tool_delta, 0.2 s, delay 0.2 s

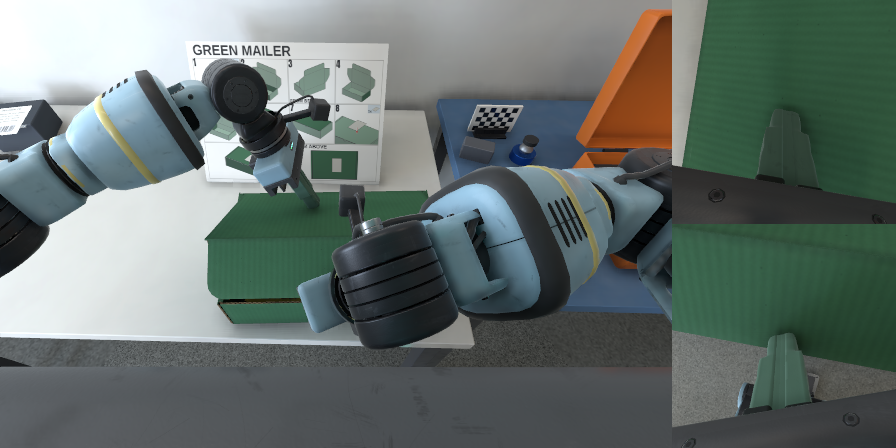R 4 399 180, -17 91 38, 92 0 39, 0. L -41 428 359, 42 90 -11, -2 -11 -99, 0. Base. Head 0 54. Camera 1378, 0 81 58, 100 0 0

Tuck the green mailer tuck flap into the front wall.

R499496503499501501500 L500500500500500500500 B500500500 E500499
